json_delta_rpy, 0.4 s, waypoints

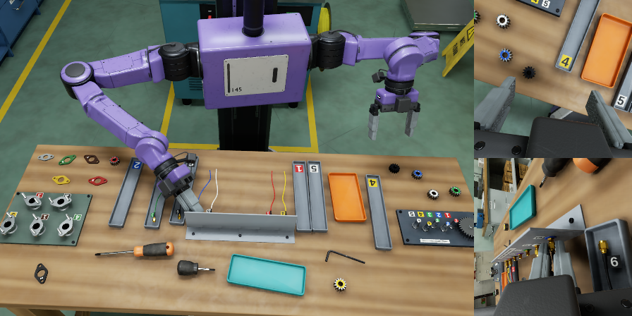R 535 -218 40, 73 49 -48, -10 -62 -78, 8. L 419 330 154, 37 0 -93, 0 -100 0, 94. Base. Camera 1093 -172 950, -62 7 -78, 12 99 0

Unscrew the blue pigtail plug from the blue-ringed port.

{"right": {"position": {"x": 0.0, "y": 0.0, "z": 2.0}, "rotation": {"roll": -49.9, "pitch": 7.5, "yaw": -3.1}, "grip": 0.00}, "left": {"position": {"x": -0.3, "y": 0.4, "z": -0.2}, "rotation": {"roll": -0.3, "pitch": 0.3, "yaw": -0.4}}, "base": {"forward": 0.1, "left": 0.0, "turn_left": 0.0}}
